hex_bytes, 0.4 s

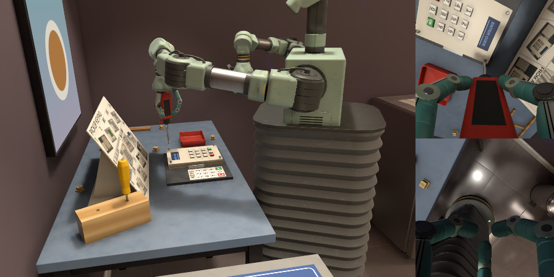R 152 397 1638, 0 100 0, 97 0 23, 20, tips 0 -18 133, 16 9 133, -15 9 133. L -175 390 1342, 0 100 0, -45 0 -89, 43, tips 0 29 147, 23 -14 146, -28 -17 147. Base. Camera 1446, -1 35 94, 100 4 0

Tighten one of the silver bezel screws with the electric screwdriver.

800800800800800800DD48008008008008008008008008007F781A8B77F37E0801CD7800800800800800800800800800800800800
